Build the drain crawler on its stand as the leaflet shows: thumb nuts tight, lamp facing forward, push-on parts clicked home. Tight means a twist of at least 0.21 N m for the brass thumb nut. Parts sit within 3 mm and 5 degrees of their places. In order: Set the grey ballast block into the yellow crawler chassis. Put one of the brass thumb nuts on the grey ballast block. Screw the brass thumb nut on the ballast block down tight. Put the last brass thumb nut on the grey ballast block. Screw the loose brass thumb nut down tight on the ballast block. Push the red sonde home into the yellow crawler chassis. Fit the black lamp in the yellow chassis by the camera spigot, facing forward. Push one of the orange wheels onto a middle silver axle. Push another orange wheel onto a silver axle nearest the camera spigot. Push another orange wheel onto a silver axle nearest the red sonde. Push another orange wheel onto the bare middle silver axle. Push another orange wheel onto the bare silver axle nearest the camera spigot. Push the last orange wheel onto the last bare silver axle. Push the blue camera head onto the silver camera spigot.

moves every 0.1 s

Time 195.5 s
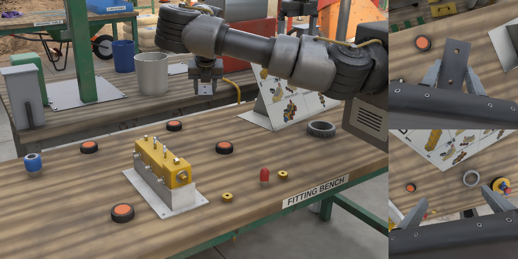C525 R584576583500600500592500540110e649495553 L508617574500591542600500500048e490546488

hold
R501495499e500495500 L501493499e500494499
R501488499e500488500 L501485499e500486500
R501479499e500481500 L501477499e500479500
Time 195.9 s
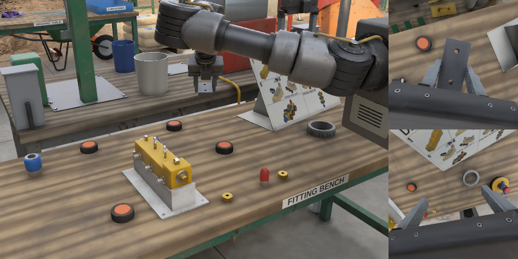C525 R584573583500600500592500540110e649493553 L508614575500591542600500500048e490543488

R502473499e500477499 L501471499e500475499
R502471500e500476498 L501469499e500474499
R501474500e500477498 L501471499e500476499
R500478499e500478500 L501475499e500478500
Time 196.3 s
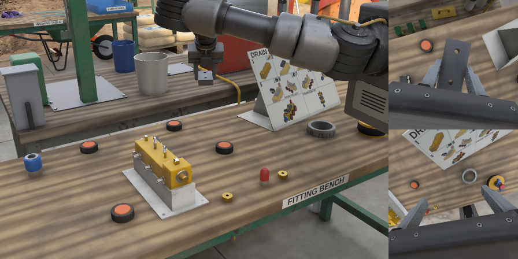C525 R584562583500600500592500540110e649484553 L508603574500591542600500500048e491533487

R500478499e500478500 L500476500e500478500
R501478500e500478500 L500476500e500477500
R501479500e500478500 L501476499e500478500
R502484499e499480503 L502481499e499480500
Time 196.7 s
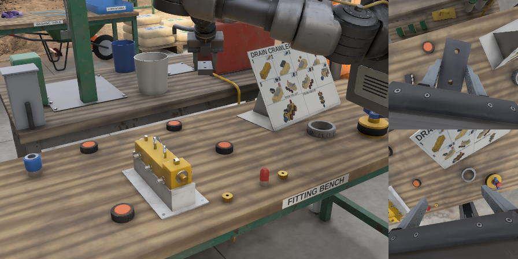C525 R584554583500600500592500540110e649475553 L508595574500591542600500500048e491525488

R502492499e500488503
hold
hold
hold
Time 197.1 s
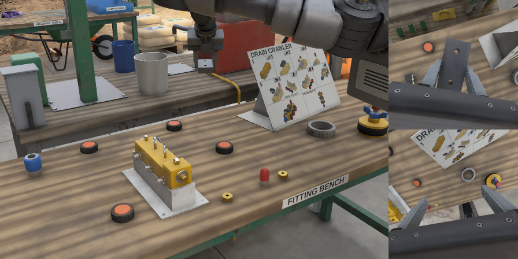C525 R584553583500600500592500540110e649472554 L508594575500591542600500500048e490522488

hold
hold
B500500503
B500500514
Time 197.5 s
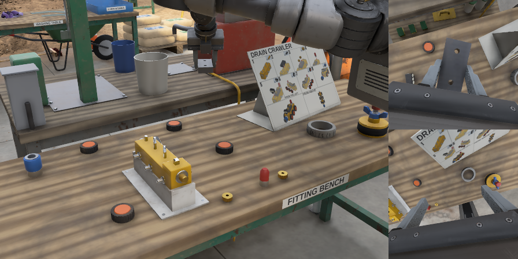C525 R584553583500600500591500540110e649472553 L508594574500591542600500501048e490522487

B500500529
R499499498 L498497497 B500500543
R498499496 B500500554
L499497496 B500500563
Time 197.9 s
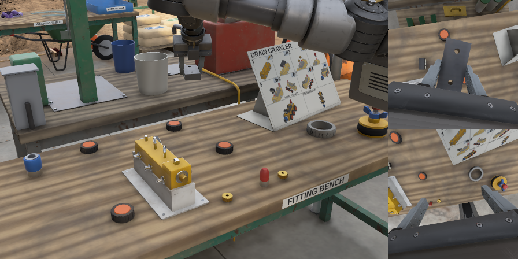C525 R568553573500600500585500553110e639472553 L494594553494591541599500515048e490522468

R500499497 L501497497 B500500569
B500500571
B500500571
B500500566
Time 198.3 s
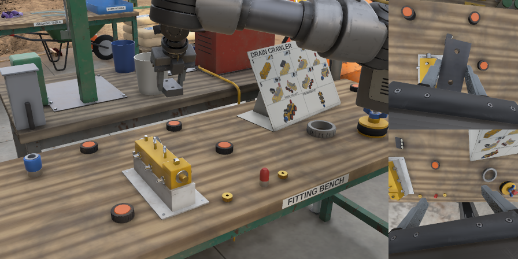C525 R548553553500600500571500570110e621472549 L480594518485591539593500536048e494522434

B500500559
B500500550
R502499502 B500500538
L502496502 B500500524
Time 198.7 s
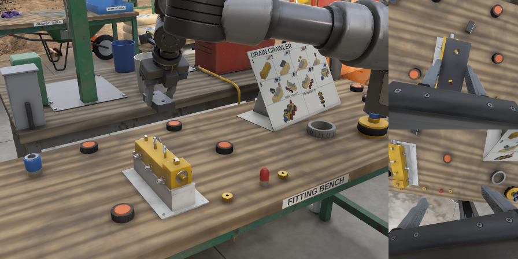C525 R537553538500600500561500579110e609472544 L476594493480591537587499549048e502522411

L502496503
R503500503 L502497504
R502500503
hold
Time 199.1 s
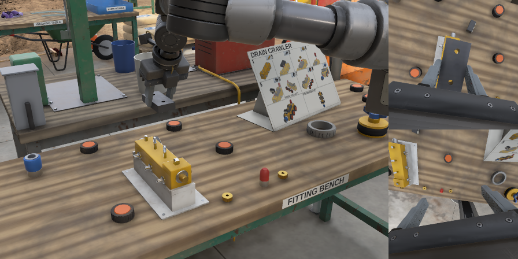C525 R537553538500600500560500580110e608472544 L476594494480591537587500549048e503522409

R501499499
hold
hold
hold
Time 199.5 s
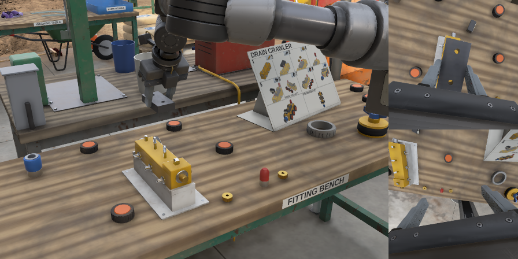C525 R537553538500600500560500580110e608472544 L476594493480591537587500549048e503522409

hold
L501501500
L501506498
L501514497
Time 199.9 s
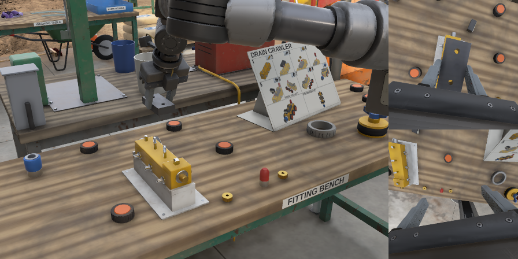C525 R537553538500600500560500580110e608472544 L476596493480591537587500549048e502523409

L501520497500499501500
L501525497
L500526497
L500524497
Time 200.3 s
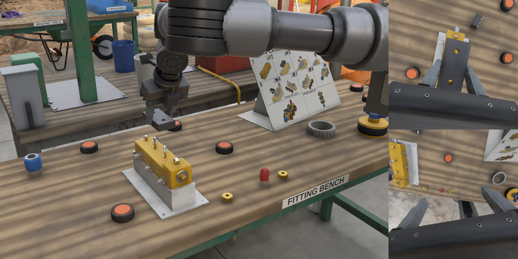C525 R537553538500600500560500580110e608472544 L475607492479591536587500550048e501529409

L501521498
L501518499
L502515499
L502510500
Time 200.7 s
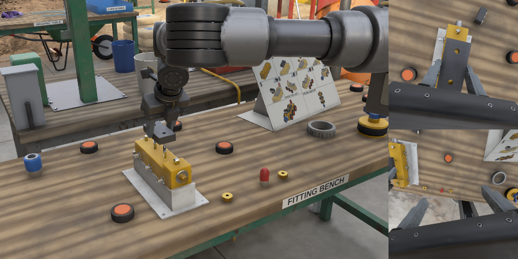C525 R537553538500600500560500580110e608472544 L475616492479591536587500550048e501534409

L501506500
L501502500
hold
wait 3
L502496500
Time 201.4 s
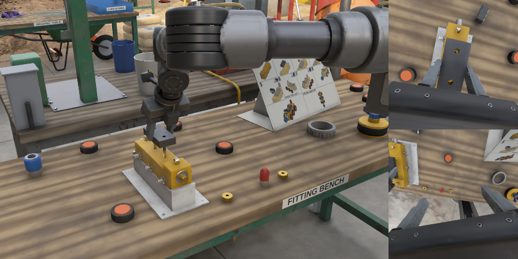C525 R537553538500600500560500580110e608472544 L475617492479591536587500550048e501535409

hold
L502496500
hold
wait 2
L500498499
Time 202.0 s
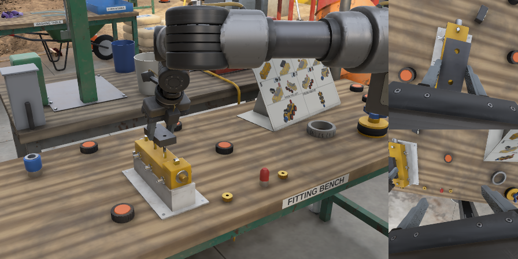C525 R537553538500600500560500580110e608472544 L476617492479591536587500550048e501535409

L500500499501499500500
L500502498
L500503499
L500503499
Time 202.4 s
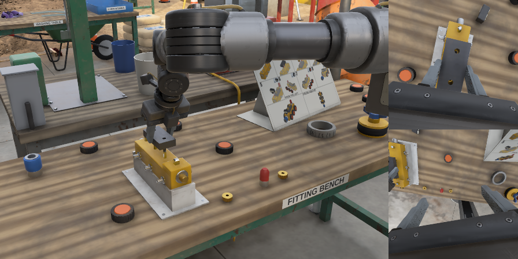C525 R537553538500600500560500580110e608472544 L475619491479591537586500551048e501536409

L501503500
L502503500e500498501
L502503500
L501503500
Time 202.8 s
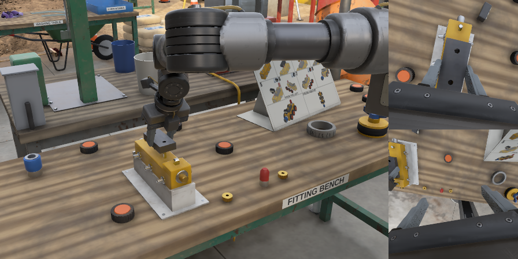C525 R537553538500600500560500580110e608472544 L475621491479591537586500551048e501536409

L501503500
L501503499
L501503499
L501503500
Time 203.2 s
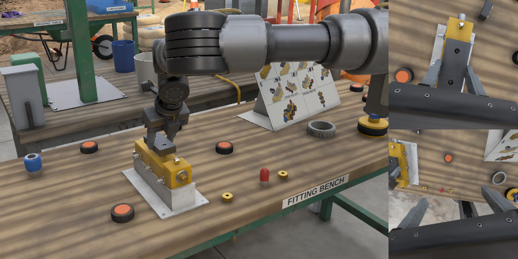C525 R537553538500600500560500580110e608472544 L475623491479591537586500551048e501537410

L501503500
L501503500
L501503500
L501503500
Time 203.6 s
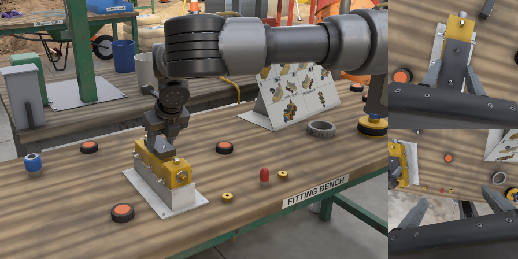C525 R537553538500600500560500580110e608472544 L475626492479591537586500551048e500539410

L501503499
L501503499
L501503500
L501503500
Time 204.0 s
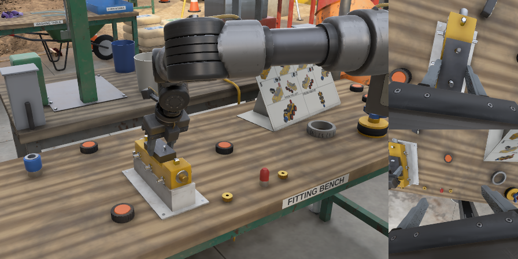C525 R537553538500600500560500580110e608472544 L475628491478591537586500551048e500540410

L502504500
L502506500
L501508500
L501509499
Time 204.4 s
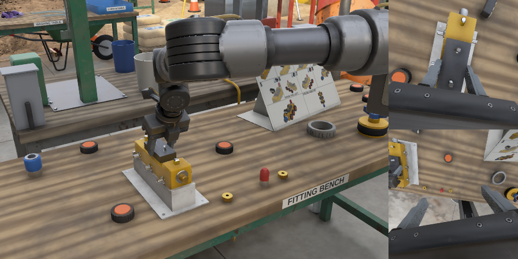C525 R538552538500600500560500580110e608472544 L475628491478590537586500551048e500540411

L500499500
hold
hold
hold
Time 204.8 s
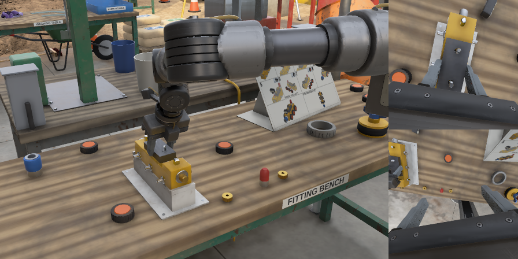C525 R537553538500600500560500580110e608472544 L475628491478590537586500551048e500540410

hold
hold
L502500500500500499514
hold
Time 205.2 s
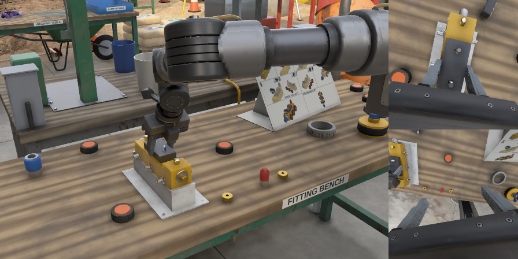C525 R538553538500600500560500580110e608472544 L475628492478590537586500551055e500540410

hold
hold
L500499500
L500496500
L500491500
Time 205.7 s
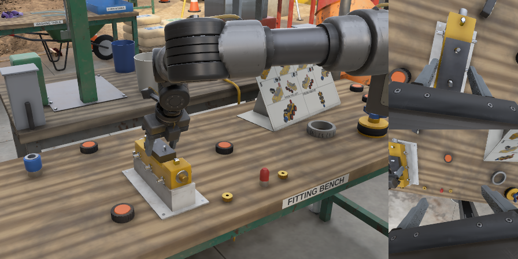C525 R538553538500600500560500580110e608472544 L475628492479591537586499551062e500540410

L501483500499500500500
L503476499498500499494
L505472499498499498500
L511474498496498496500
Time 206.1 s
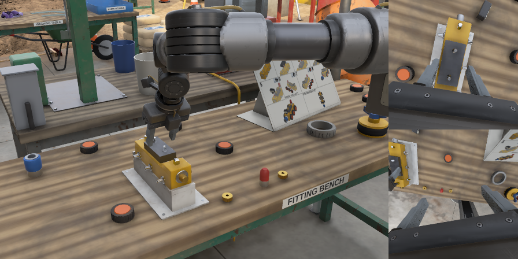C525 R538553538500600500560500580110e608472544 L476621491480591536586499551056e501535410

L520480495494497494500
L530488491491496492500
L539496487490496490500e500485512
L547505483488495489500e499490514
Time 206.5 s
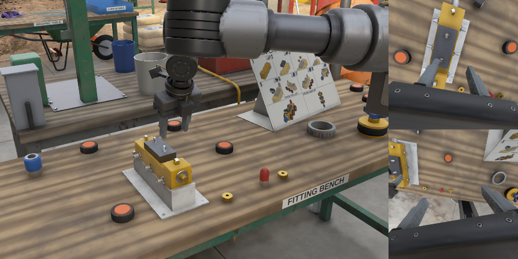C525 R538553538500600500560500580110e608472544 L487614488488596525583496556056e501529413

L554514478486493490500e498496517
L555522476486492491500
L551531476488493493500
L544538478491494495500
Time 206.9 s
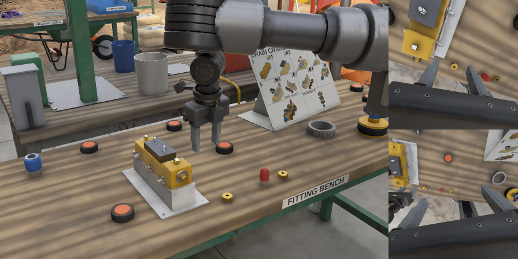C525 R538553538500600500560500580110e608472544 L508622479498600507577497564056e499531419

L536545481493495497500
L526546486496496499500
L517543491
L509534496
